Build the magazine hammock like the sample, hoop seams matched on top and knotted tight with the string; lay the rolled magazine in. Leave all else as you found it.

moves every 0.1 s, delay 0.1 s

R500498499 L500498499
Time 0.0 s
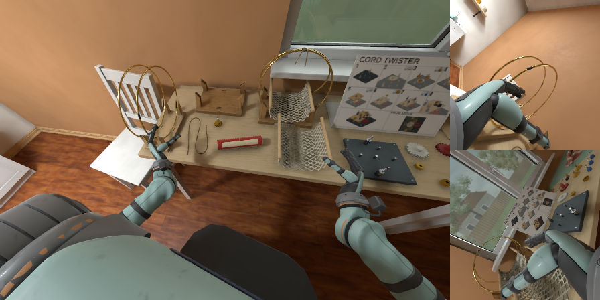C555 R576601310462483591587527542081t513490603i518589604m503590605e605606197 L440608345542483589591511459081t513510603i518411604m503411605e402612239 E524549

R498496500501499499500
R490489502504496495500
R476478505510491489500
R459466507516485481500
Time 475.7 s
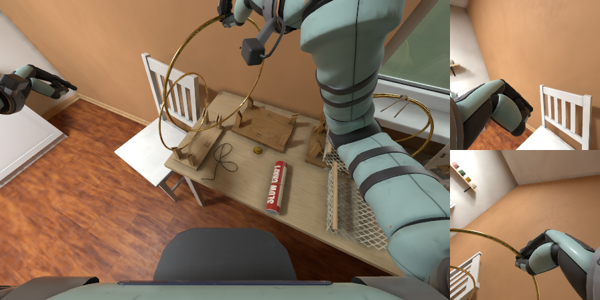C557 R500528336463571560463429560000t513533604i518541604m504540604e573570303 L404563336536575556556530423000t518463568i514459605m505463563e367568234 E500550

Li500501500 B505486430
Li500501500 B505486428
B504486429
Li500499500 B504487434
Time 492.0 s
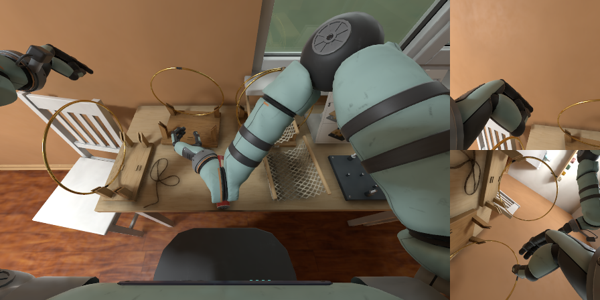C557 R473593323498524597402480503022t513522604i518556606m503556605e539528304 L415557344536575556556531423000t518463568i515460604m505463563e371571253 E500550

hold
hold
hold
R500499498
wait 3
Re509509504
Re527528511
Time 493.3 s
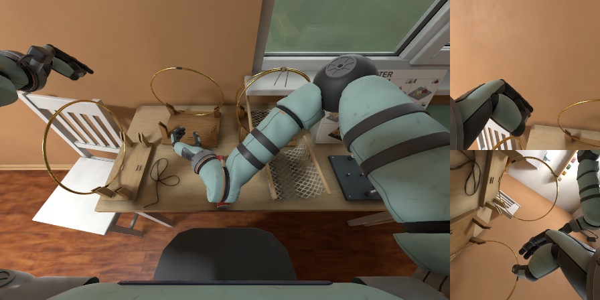C557 R473593322498525597402481503022t513522604i518556606m503557605e553545308 L415557344536575556556531423000t518463568i515460604m505463563e371571252 E500550

Re527555491
Re523556486
Re519555480
Re514555475
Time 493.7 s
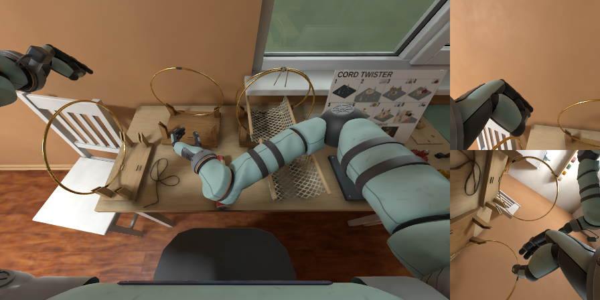C557 R473593322498525597402481503022t513522604i518556606m503557605e565570304 L414557343536575556556531423000t518463568i515460604m505463563e371571252 E500550

Re509553471
Re504551468
Re501533476
R501498499
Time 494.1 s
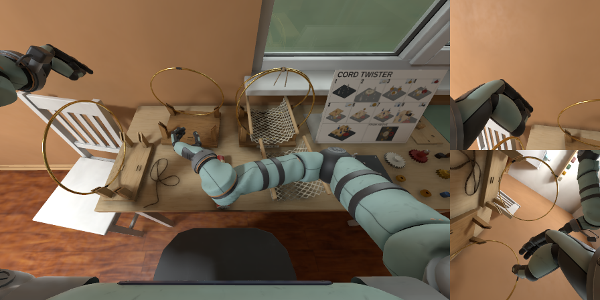C557 R473593322498525597402481503022t513522604i518556606m503557605e569593292 L414557344536575556556531423000t518463568i515460604m505463563e371571252 E500550

hold
hold
hold
B500500502
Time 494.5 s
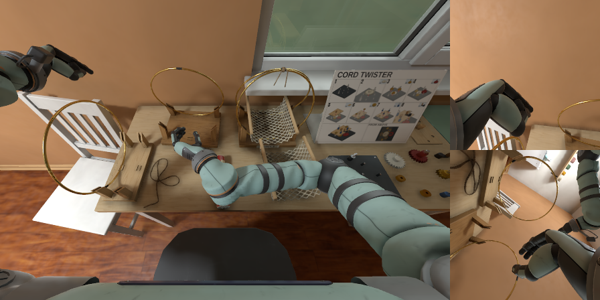C557 R473593323498524597402481503022t513522604i518556606m503557605e569596290 L414557344536575556556531423000t518463568i515460604m505463563e371571253 E500550

B499501510
B498503522
B497505534
B496506545
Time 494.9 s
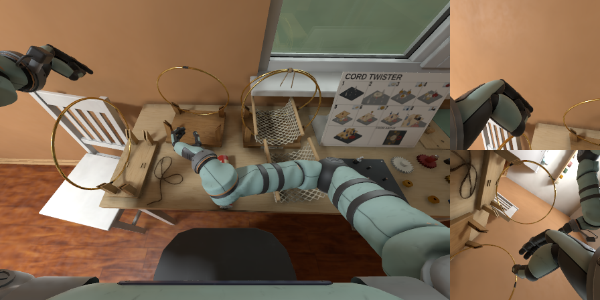C557 R473593322498524597402480503022t513522604i518556606m503557605e569596288 L414557343535575556556531423000t518463568i515460604m505463563e371571254 E500550

B495507555
B495509564
B494509570
B494509573
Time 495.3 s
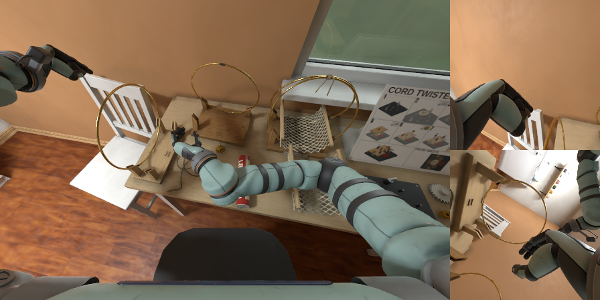C557 R473593322498524597402480503022t513522604i518556606m503557605e569596289 L414557343536575556556531423000t518463568i515460604m505463563e371571252 E500550

B494510575
B494510574
B493509571
R501499499 B494509565
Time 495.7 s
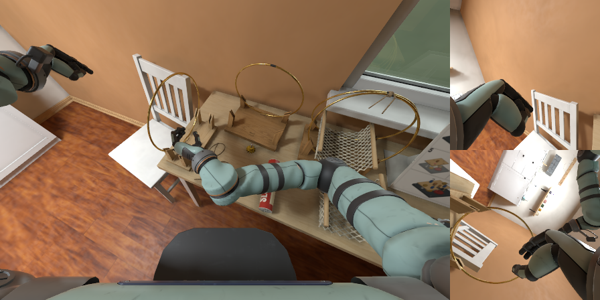C557 R473593322498524597402481503022t513522604i518556606m503557605e572596288 L415557344536575556556531423000t518463568i515460604m505463563e373571256 E500550

B495508557
B496506548
B497505537
B498503525
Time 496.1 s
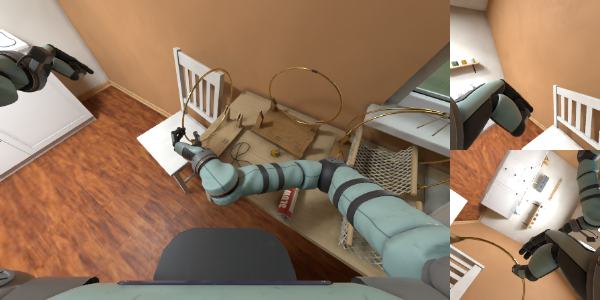C557 R473593323498524597402481503022t513522604i518556606m503557605e571596289 L415557344536575556556531423000t518463568i515460604m505463563e372571255 E500550

B499501512
hold
hold
hold
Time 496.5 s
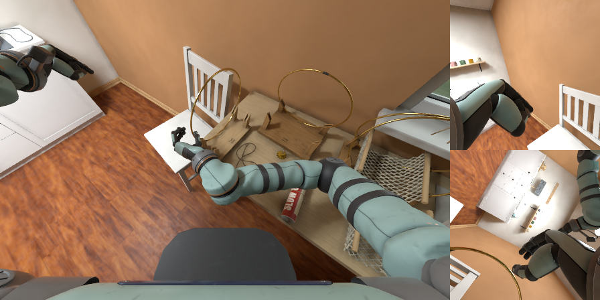C557 R473593323498524597402480503022t513522604i518556606m503557605e569596290 L415557344536575556556531423000t518463568i515460604m505463563e371571253 E500550

hold
hold
hold
hold
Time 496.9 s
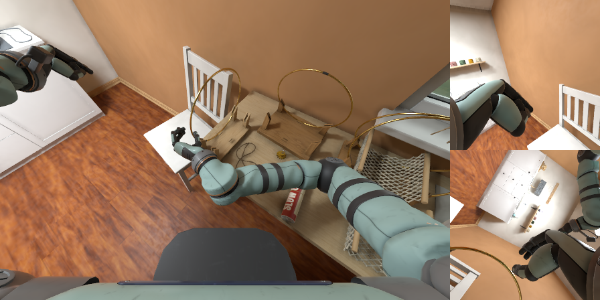C557 R473593323498524597402481503022t513522604i518556606m503557605e569596290 L414557344536575556556531423000t518463568i515460604m505463563e371571252 E500550

R500504502502499498500
R498509505503498496500
R498508511503498497500
R499505517
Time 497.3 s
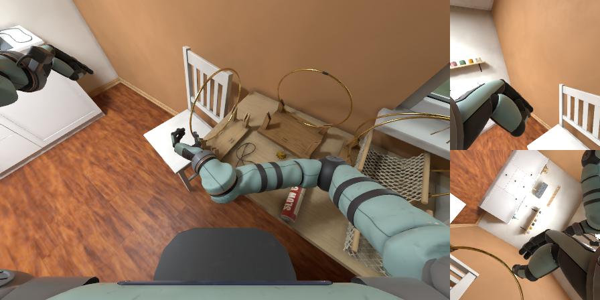C557 R472596324497521598401484500022t513522604i518556606m503557605e569595290 L414557344536575556556531423000t518463568i515460604m505463563e371571253 E500550

R500503520
R500503520
R500503519
R500502516e500491507
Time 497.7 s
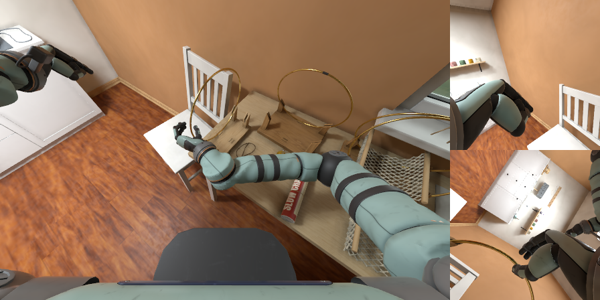C557 R472598334496521598401484500022t513522604i518556606m503557605e570592292 L414557344536575556556531423000t518463568i515460604m505463563e371571252 E500550

R501500509
hold
hold
R501499499t500502500i500495499m500498500
Rt500504500i500493499m500496500
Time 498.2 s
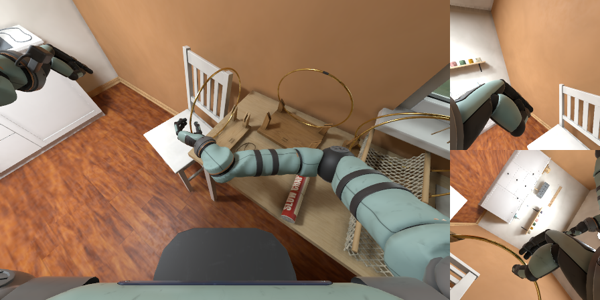C557 R472598337496521598401484499022t513522604i518556606m503556605e570590294 L414557343536575556556531423000t518463568i515460604m505463563e371571252 E500550

Rm500496500
Rt500504500i500495500m500495500
Ri500496500m500495500
Rt500503500i500496500m500495500
